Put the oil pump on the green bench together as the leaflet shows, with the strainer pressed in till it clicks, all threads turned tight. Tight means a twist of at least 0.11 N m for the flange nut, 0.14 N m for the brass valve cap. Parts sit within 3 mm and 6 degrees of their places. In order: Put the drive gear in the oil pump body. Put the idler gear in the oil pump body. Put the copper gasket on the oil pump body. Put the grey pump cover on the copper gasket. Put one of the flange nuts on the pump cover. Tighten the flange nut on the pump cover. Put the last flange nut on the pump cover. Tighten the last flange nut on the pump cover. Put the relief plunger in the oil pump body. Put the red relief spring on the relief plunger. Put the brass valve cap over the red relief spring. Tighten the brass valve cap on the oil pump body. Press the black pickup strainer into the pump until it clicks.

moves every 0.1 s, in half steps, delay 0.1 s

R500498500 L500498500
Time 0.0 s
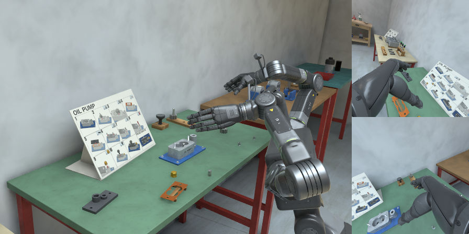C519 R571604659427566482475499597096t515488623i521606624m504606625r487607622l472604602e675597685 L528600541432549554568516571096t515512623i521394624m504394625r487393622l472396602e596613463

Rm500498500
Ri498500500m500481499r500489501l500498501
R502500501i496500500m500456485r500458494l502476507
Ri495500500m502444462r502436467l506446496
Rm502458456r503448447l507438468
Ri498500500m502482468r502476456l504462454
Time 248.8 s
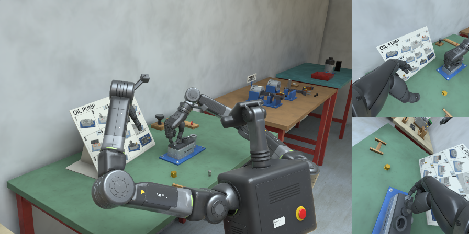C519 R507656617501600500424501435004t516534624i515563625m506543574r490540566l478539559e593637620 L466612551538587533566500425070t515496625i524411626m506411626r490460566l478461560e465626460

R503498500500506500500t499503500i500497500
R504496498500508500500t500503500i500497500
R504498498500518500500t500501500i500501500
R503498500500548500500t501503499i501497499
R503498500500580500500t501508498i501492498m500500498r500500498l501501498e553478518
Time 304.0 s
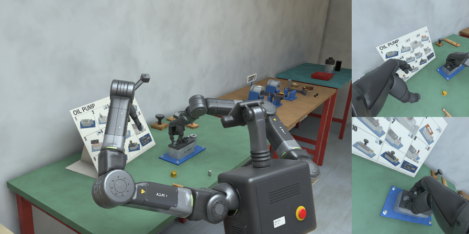C519 R508656617500600500424500566008t516531624i516563625m507545562r490543556l478542551e604619618 L467612551538587533566500425070t515496625i524411626m506411626r490460566l478461560e465626460

R500498500499394502500m500497506l501498506e506562526
R502500501498396503500i500501500m499500507r500499506l500499504
R503500500499394502500i500501500m499501505l500500502
R501502498499392502500m500501503r500499505l500500502
R501502496499412502500m500500502r500500502
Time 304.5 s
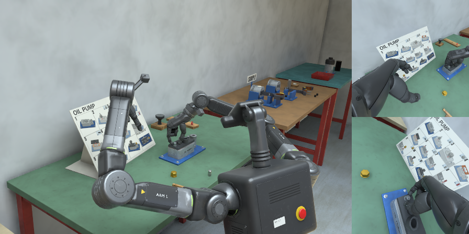C519 R507657617500600500403500476010t516529624i515565625m506543571r490540563l478540556e603635624 L467612551538587533566500425070t515496625i524411626m506411626r490460566l478461560e465626460

R502502497499454502500m500500502r500500502
Rm500500502l500500501
Rt499500500m500500502
hold
Rt499505500i500496500l501499501
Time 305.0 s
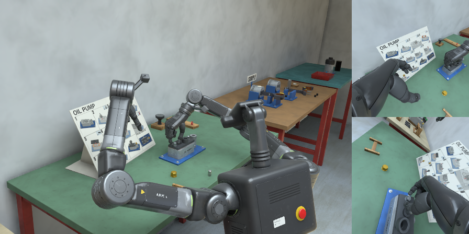C519 R507657616500600499419499441010t516529624i515565625m506543573r490540566l478540558e595639622 L467612551538587533566500425070t515496625i524411626m506411626r490460566l478461560e465626460

hold
R503498500500502500500t499505500i500495500l501499501
R503498500t500505500i501495500
R503498500502504501500t500504500i501495500
R503498500502504501500t500501500i500499500
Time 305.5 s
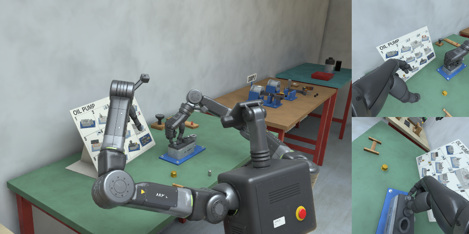C519 R507657616500600499419499442002t515534625i515561626m506543574r490540566l479539559e595639622 L466612551538587533566500425070t515496625i524411626m506411626r490460566l478461560e465626460

R503498500500506500500t500505498i500495498m500500499r500500499
R503498500500510500500t501510496i501490496m500500497r500500497l500500498
R503498500500534500500t501512496i502488496l501500497
R503496500500568500500m500500497r500500497
R506496499500592500500t502512496m500500497r500500497l501501497e551466512
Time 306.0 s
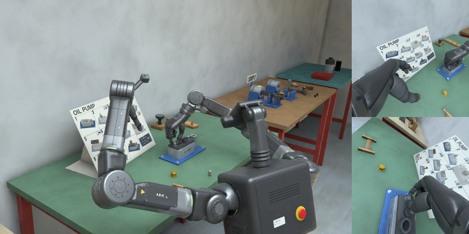C519 R507657616500600499412500452001t515535624i516559625m506543572r490540564l479539558e598639623 L466612551538587533566500425070t515496625i524411626m506411626r490460566l478461560e465626460

R506496499500602500500m500500497
R504496498500604500500m500500497r500500497l500500498
R503496500502604501500i502488496m500500497r500500497l500500498
R503496500500580503500e489450477
R503496500500542503500m500500497r499501497l500501498
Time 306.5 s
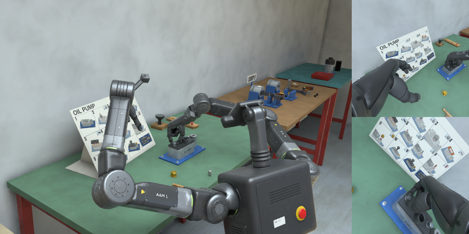C519 R507657616500600500407500537000t515536624i516559625m507544568r491540560l479539554e606627623 L467612551538587533566500425070t515496625i524411626m506411626r490460566l478461560e465626460

R504496501500514500500
hold
R503496500m500501498r500501499l500501499
R503496500500498500500t501506498i501494498m500500499
R503496500500496500500t499500500i500501500m500500501r500500501l500500501
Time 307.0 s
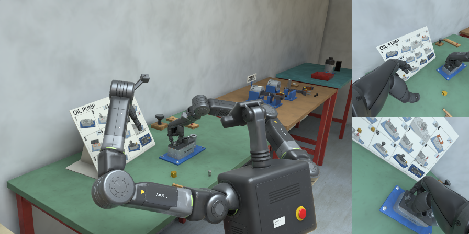C519 R507657616499600500416499554001t515536624i516559625m507544564r490541557l478541552e605623621 L466612551538587533566500425070t515496625i524411626m506411626r490460566l478461560e465626460

R503496500500492500500t500499500r500499501l500499501
R503494500500486500500t500499500i500502500
R503494500500464500500t500498500i500502500
R503494500500428500500t500497500i500502500
R503496500498404499500t500496500i499503500
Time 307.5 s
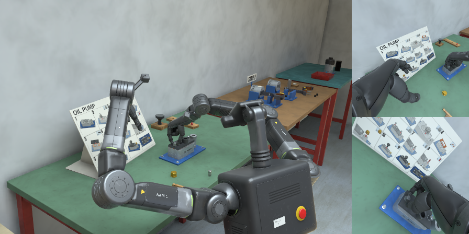C519 R507657616500600500409500542004t515534624i516562626m507544565r490540558l478540553e606625622 L467612551538587533566500425070t515496625i524411626m506411626r490460566l478461560e465626460

R500498500499394502500
R501500498499392502500
R501502498500390500500t500499500m500500502r500500503l501500502e429530479
R501502498500404500500t500499500m500500504r500499504l500500503
R502500497500446503500m500500504l500499503
